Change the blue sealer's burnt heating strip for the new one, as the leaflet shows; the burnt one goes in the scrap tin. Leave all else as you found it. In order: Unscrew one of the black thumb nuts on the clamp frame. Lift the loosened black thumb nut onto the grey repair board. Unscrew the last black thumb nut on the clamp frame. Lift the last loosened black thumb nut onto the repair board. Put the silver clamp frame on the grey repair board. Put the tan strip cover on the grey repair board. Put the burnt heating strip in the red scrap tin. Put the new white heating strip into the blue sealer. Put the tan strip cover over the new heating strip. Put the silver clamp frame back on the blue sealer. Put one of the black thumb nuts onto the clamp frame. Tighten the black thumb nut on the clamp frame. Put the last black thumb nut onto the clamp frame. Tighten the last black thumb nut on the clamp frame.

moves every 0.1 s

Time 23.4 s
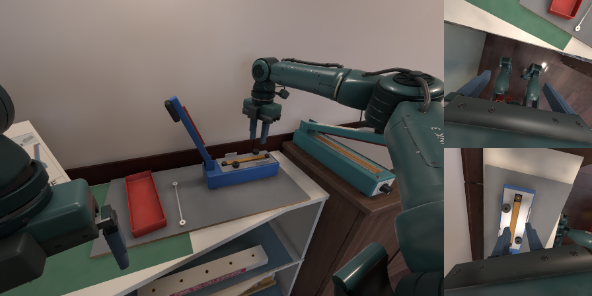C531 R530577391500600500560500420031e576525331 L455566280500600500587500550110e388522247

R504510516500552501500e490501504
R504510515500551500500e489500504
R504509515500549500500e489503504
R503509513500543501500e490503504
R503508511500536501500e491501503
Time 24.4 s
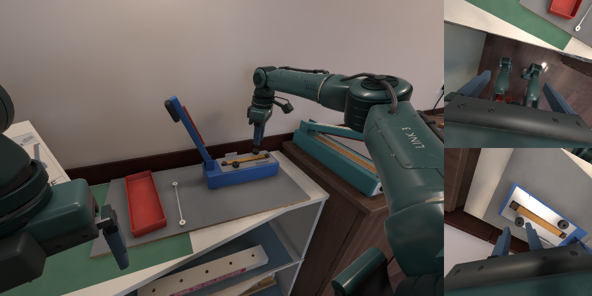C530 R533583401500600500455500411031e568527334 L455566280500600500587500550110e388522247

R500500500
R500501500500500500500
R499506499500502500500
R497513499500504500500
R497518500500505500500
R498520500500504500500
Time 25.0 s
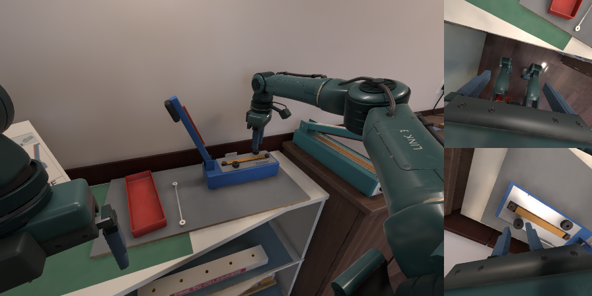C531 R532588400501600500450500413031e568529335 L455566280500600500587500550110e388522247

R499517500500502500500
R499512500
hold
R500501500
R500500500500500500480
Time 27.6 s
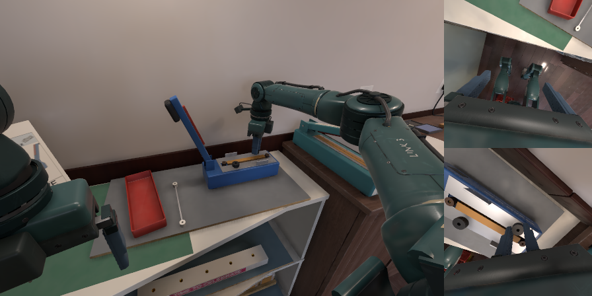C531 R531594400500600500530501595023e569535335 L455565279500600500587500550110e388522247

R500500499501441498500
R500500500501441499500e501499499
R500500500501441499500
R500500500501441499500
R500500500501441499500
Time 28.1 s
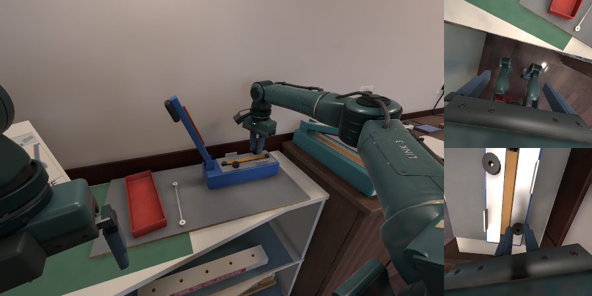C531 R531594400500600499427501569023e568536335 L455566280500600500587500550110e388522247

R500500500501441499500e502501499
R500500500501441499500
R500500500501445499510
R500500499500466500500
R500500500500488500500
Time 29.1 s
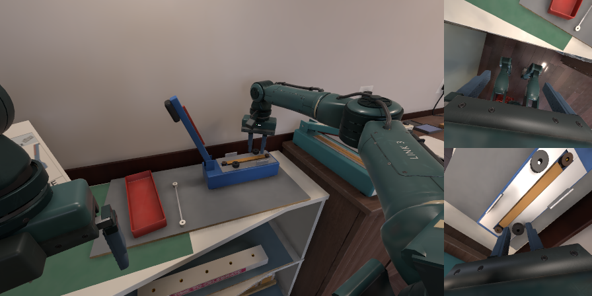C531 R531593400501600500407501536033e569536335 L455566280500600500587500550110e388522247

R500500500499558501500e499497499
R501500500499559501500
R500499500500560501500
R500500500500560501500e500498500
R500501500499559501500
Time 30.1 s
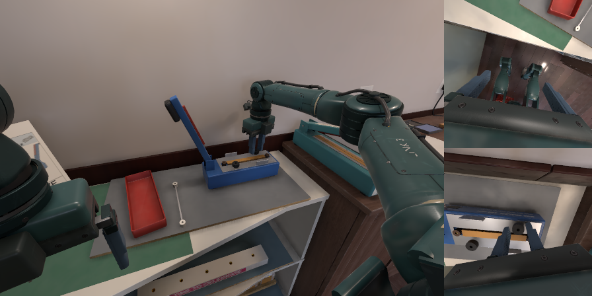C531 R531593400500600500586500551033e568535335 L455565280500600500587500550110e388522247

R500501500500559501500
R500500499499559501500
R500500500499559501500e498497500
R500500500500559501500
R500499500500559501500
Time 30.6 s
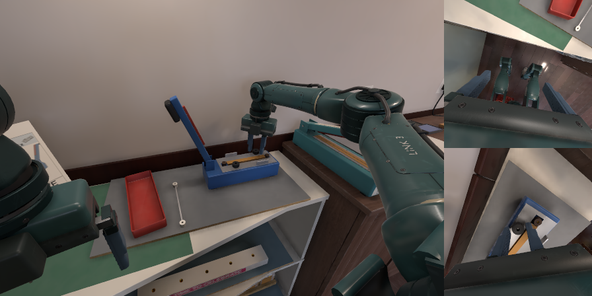C531 R531594400500600500584500445033e568533335 L455566280500600500587500550110e388523247

R501500500500559501500e500497500
R500500500500559501500
R500500500500559501500
R500500500499559501500e498496499
R500500500499559501500
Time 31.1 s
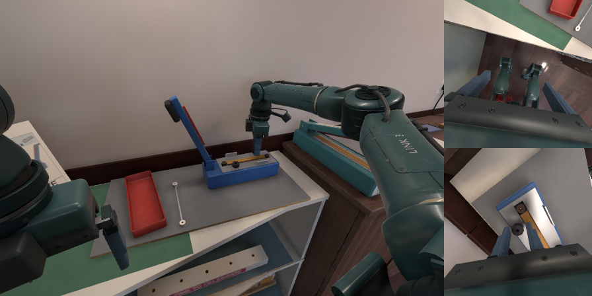C531 R531594400500600499487500401033e568532335 L455566279500600500587500550110e387522247

R500499500500554501485
R500500500500534501500
R500500500500512500500
R499500500500502500500
R500500500500496500500
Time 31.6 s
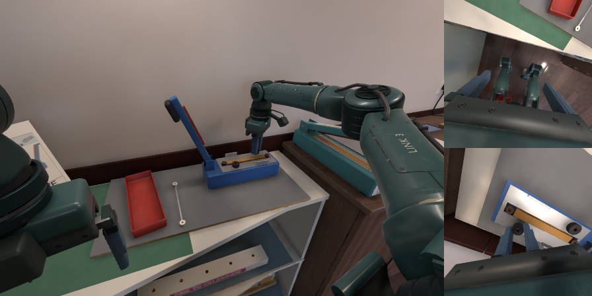C531 R532593400500600500449500414023e568531335 L455566280500600500587500550110e388522247

R500500500500475500500
R500500500500453499500e499499500
R500500500501443499500
R499500500501441499500
R499500500500441499500
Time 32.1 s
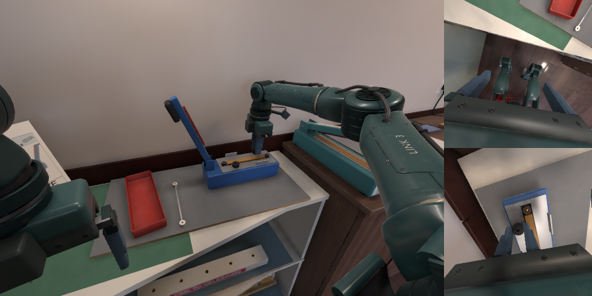C531 R531594400500600500537500407023e568532335 L455566280500600500587500550110e387522247

R499500499500440499500e500501500
R500500499500441499500
R500500499500441499500
R500500499500441499500
R500500499500441499500e500500500
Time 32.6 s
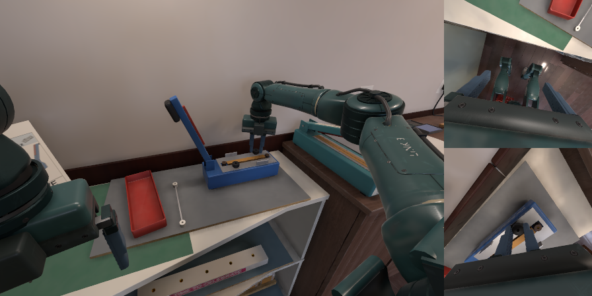C531 R531593400500600500600500493023e569534335 L455566279500600500587500550110e387522247

R500500499500441499500
R500500499500441499500
R500500499500441498500
R500500499501441498500e500499500
R500500499501441499500
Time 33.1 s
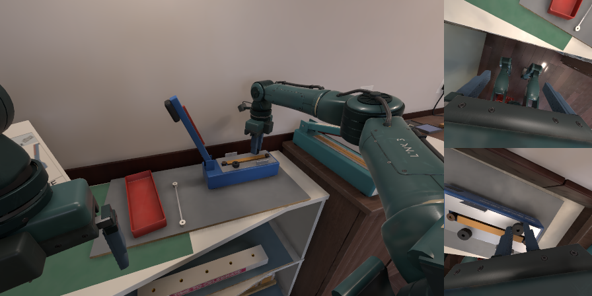C531 R531593400500600500551500586023e569535335 L455565280500600500587500550110e388522247

R500500499500441499500
R500500499500441498500
R500500499501441498500e500499500
R500500500501441499500
R500500500501441499500
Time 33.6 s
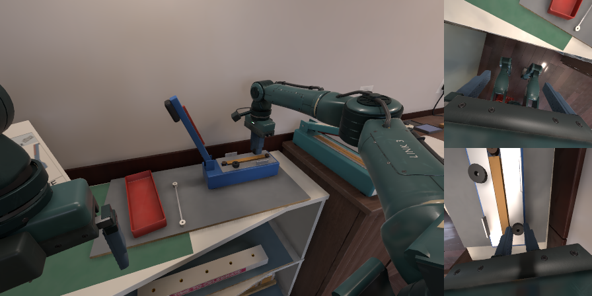C531 R531593400500600500445500584023e569536335 L455565280500600500587500550110e388522247

R500500500501440499500
R500500500501440499500e501500500
R500500500500441499500
R500500500500445499510
R500500500500466499509
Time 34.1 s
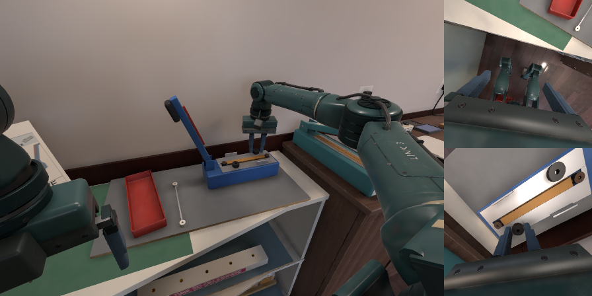C531 R531593400500600500400500494031e569537335 L455566280500600500587500550110e388522247

R500500500500488500500
hold
hold
hold
R500500500500525500500e500496499
R500500500500549500500
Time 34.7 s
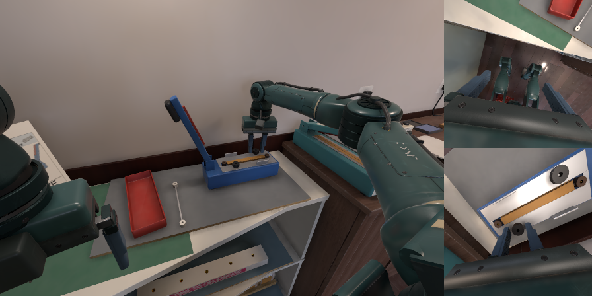C531 R532593400500600500400500505032e569537335 L455566279500600500587500550110e388522247

R500499500500558501500
R500500500500559501500e500497500
R500500500499559501500
R500499500499559501500
R500500500500559501500e500498500
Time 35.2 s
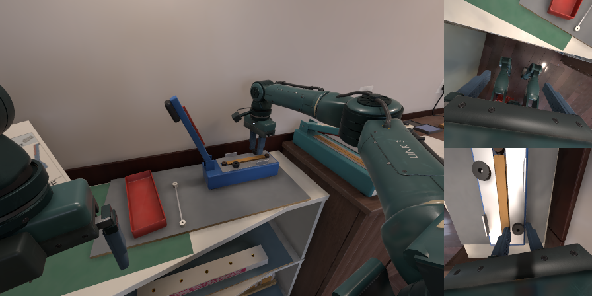C531 R531593400500600500459500591032e569536335 L455566280500600500587500550110e388522247

R500500500500559501500
R500500500499559501500
R501500500499559501500e499497500
R500500500500559501500
R499499500500559501500
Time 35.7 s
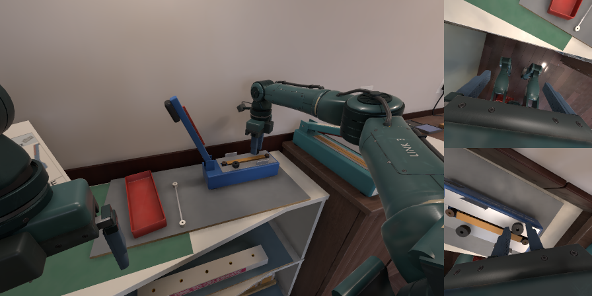C531 R532593400500600500564500577032e569535335 L455566280500600500587500550110e388522247

R500501500499559501500e498498500
R500501500499559501500
R500499500500559501500
R501499500500559501500e500496500
R501500500499559501500
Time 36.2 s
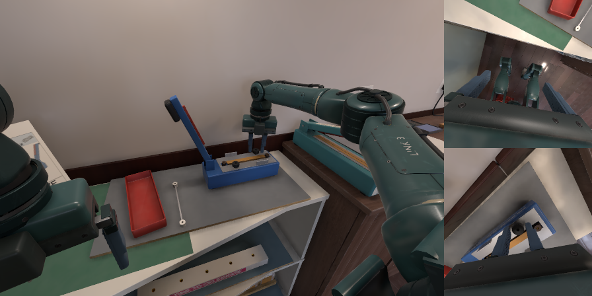C531 R531593400500600500599500487032e568533335 L455565280500600500587500550110e388522247

R499500500499560501500
R500501500500559501500e500498500
R501500500500559501500
R500500500500559501500
R500500500500559501500e499496500
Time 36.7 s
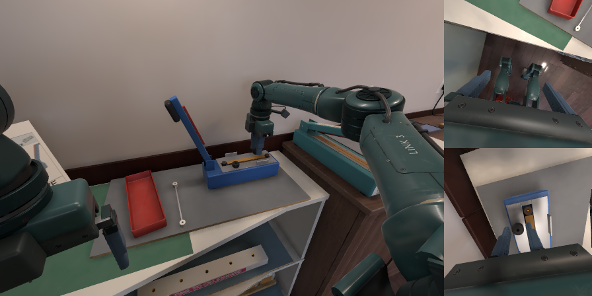C530 R532593400500600500521500402032e568533335 L455566280500600500587500550110e388522247

R500500500500559501500
R500499500500555501486
R500500500499534501500
R500501500500512500500
hold
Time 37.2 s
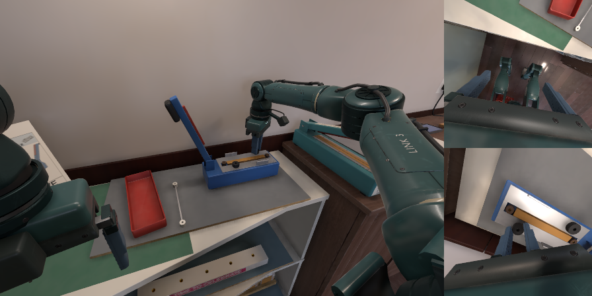C530 R532593400500600500448500415023e568532335 L455565280500600500587500550110e388522247

R500500501500495500500
R500500501500475500500e499499500
R500500500500453499500
R500500500501442499500
R500500500501441499500e502502500
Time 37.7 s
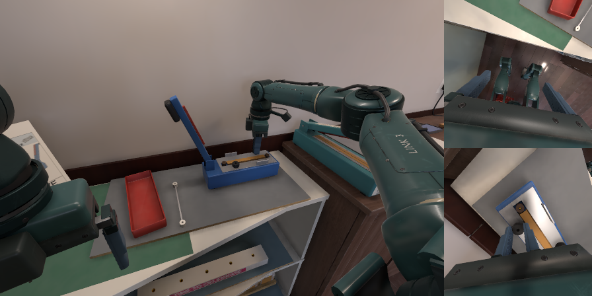C531 R532593400501600499493500400023e568532335 L455566280500600500587500550110e388522247

R500500500500441499500
R500500500500441499500e500501500
R500500500500441499500
R500500500500440499500
R500500500500441499500e500500499
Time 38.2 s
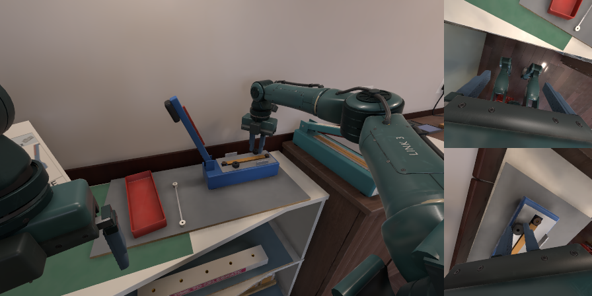C531 R532593400500600500592500460023e568534335 L455566280500600500587500550110e388522247

R500500500500441499500
R500500500501441499500
R500500500501441499500
R500500500501441498500e500500500
R501500500501441498500
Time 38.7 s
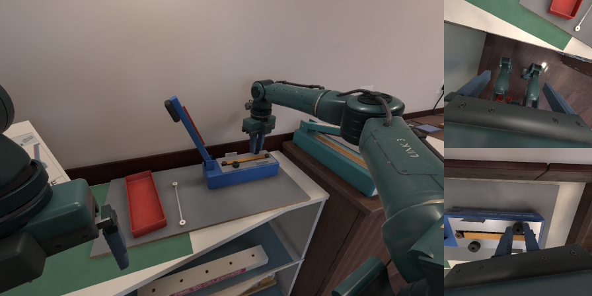C531 R531593400499600500583501556023e569535335 L455566280500600500587500550110e387522247

R501500500501441498500
R501500500500441498500
R501500500501441499500e500499500
R501500500501441499500
R501500500501441499500
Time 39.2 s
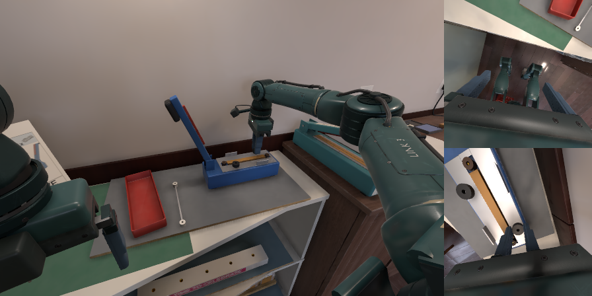C531 R531593400500600499475500597023e569535335 L455565279500600500587500550110e388522247

R501500500501441499500
R501500500501441499500e500499501
R501500501501441499500
R501500501501442499500
R501500501501445499510
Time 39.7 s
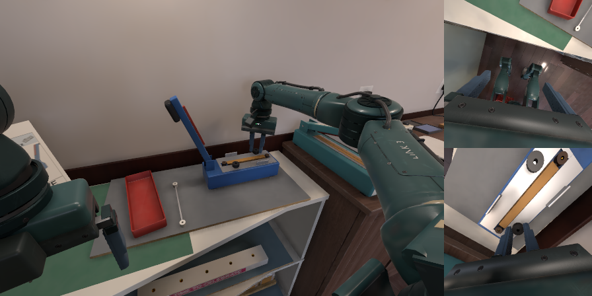C530 R531593400500600499402500520023e569536336 L455566280500600500587500550110e388522247

R501500501501466499509
R500500500501488499500
hold
R499500500500504500500
R500500501499525501500e498497500
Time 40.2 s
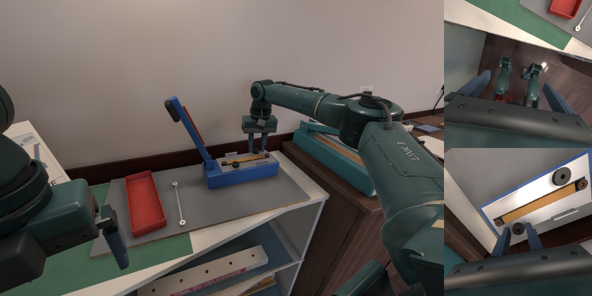C531 R532593400500600500400500492032e569537335 L455566280500600500587500550110e388522247

R500500500499547501500
R500499500500557501500
R500500500500559501500e500497500
R500500500500559501500
R499500500499559501500
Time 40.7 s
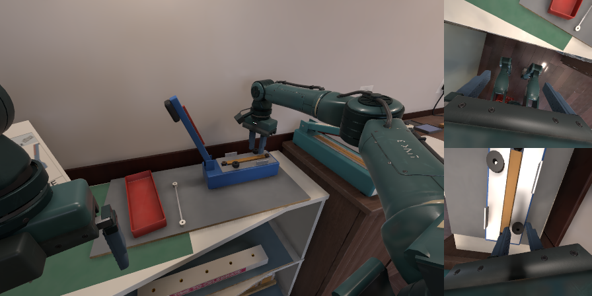C531 R532593400500600500440500580032e569536335 L455566279500600500587500550110e388522247

R500500500499559501500e498497500
R500500500499559501500
R500499500500558501500
R500501500499559501500e500498499
R500501500499560501500
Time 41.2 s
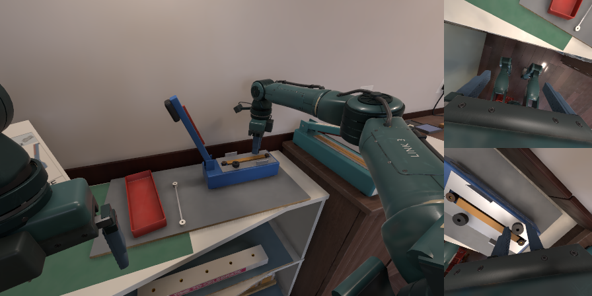C531 R532593400500600500545500589032e569535335 L455565280500600500587500550110e388522247

R500500500499559501500
R500500499499558501500e500496499
R500500500500559501500
R500499500500559500500
R500500500499559501500
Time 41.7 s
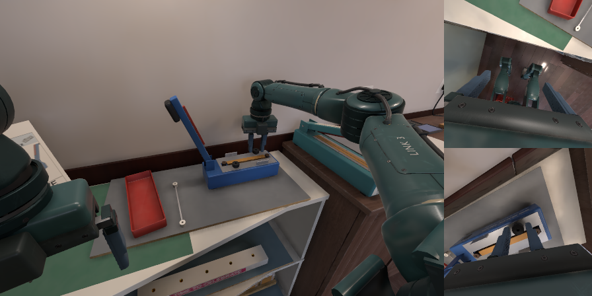C530 R532593400500600500600500498032e568534335 L455566280500600500587500550110e388522247

R500500500499559501500e498497500
R500500500500560501500
R500500500500559501500
R501500500500559501500e500497500
R500500500500559501500
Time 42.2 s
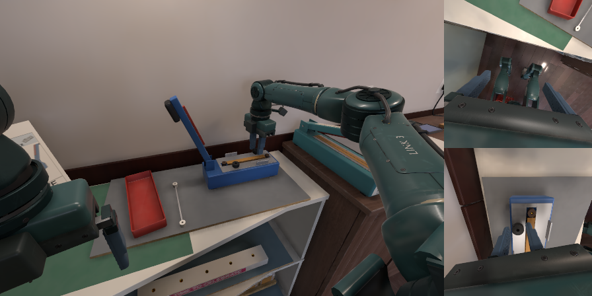C531 R532593400501600500541500409032e568532335 L455566280500600500587500550110e387522247

R499499500500558501500
R500500500499559501500e497496500
R500501500499555501500
R500500500500534501500
hold
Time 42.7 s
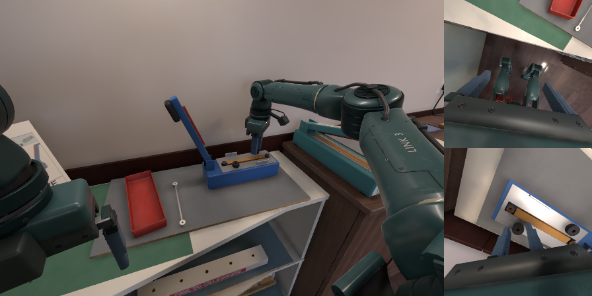C531 R532593400500600499450500414032e567531335 L455566279500600500587500550110e388522247

R500499500500502500500
hold
R500500500
hold
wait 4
R501500500500500500486
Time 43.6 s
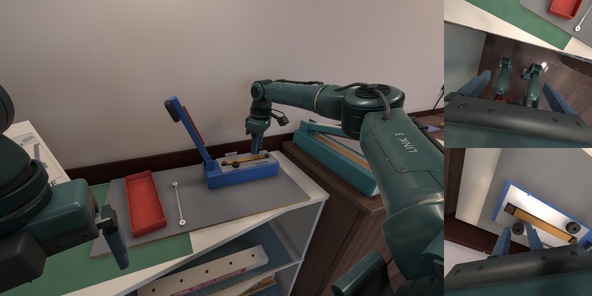C531 R532593400500600499448500415031e567531335 L455566280500600500587500550110e388522247

hold
R500500500
hold
R500500501501486500500
R500500501501463499500
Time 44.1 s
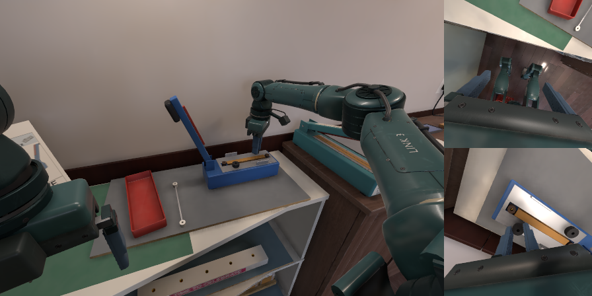C530 R532593400500600500463500407022e568531335 L455566280500600500587500550110e388522247

R500500500501447499500e500500501
R500500500501442499500
R500500500501440499500
R500500500500440499500
R500500500500441499500e500502500
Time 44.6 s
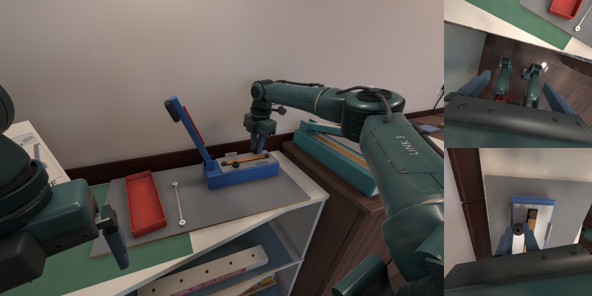C531 R532593400500600500565500424022e568533335 L455566279500600500587500550110e388522247

R500500499500441499500
R500500499500441499500
R500500499500441499500e500501500
R501500499500441498500
R501500499500441498500
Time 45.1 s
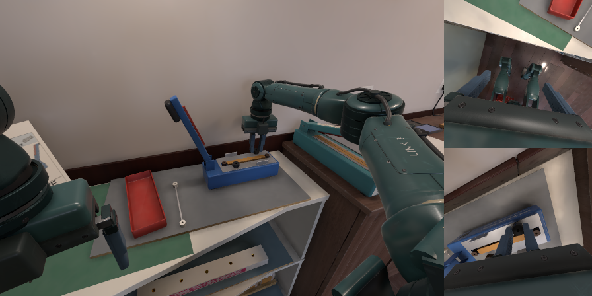C531 R531593401500600500597500526022e569534335 L455566280500600500587500550110e388522247

R501500499500441498500e500502500
R501500499501441498500
R501500499501441498500e501500500
R502500499500441498500
R502500499500441498500
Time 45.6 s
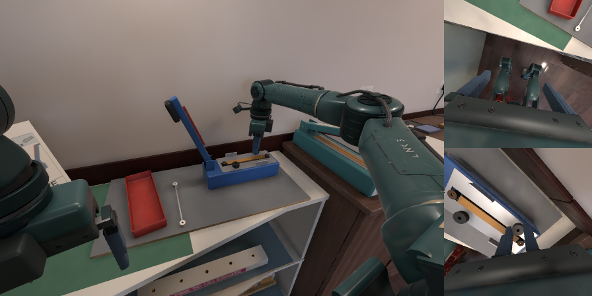C531 R531593400500600500520500598022e569535335 L455566280500600500587500550110e388523247

R502500500501441498500e500499500
R502500500501441499500
R502500500501441499500
R502500500501441498500
R502500500501441498500e500501501
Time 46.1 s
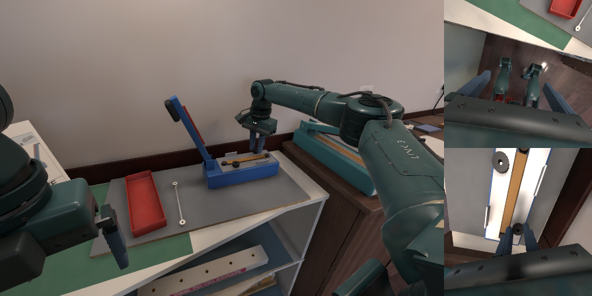C531 R531592400500600500420500560022e569536335 L455565280500600500587500550110e388522247

R502500501501441499500
R502500501501442499500e500500501
R501500501501454499510
R501500501501478499500 L500500500
R501500500500494499500
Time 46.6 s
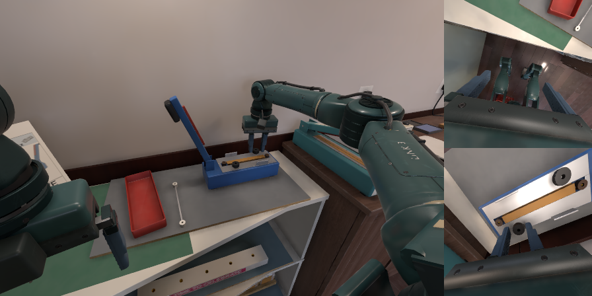C531 R532593400500600500401500490032e569537335 L455566279500600500587500550110e387522247

R500500500
R499500500500514500500
R499500500500538501500
R500500500500554501500e500497500
R501500500500558501500
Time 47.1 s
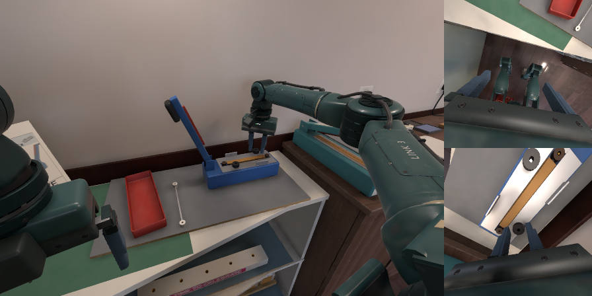C531 R532593400500600500411500546032e569536335 L455566279500600500587500550110e387522247

R500499500499558501500
R500500500499560501500e498497500
R500501500499560501500
R500500500500558501500
R500500500500559501500e500496500
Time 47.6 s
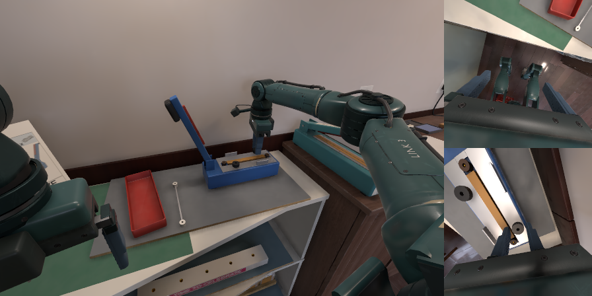C531 R532593400500600500502500600032e569535335 L455565279500600500587500550110e388522247

R500500500499559501500
R500499500499559501500
R500500500499559501500
R500500500500559501500e499497501
R500501500500559501500
